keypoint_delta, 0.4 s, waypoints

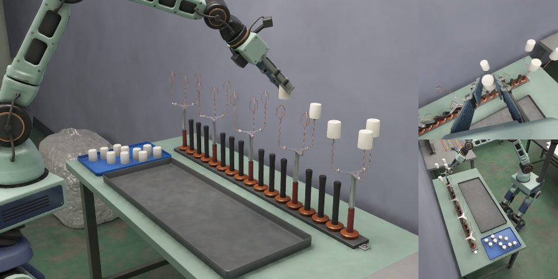R 196 302 1365, 65 71 25, 36 1 -93, 32. Base. Camera 696, -1 32 95, 100 2 0

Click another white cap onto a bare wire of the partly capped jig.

R547508465518499458492498517 B500500500
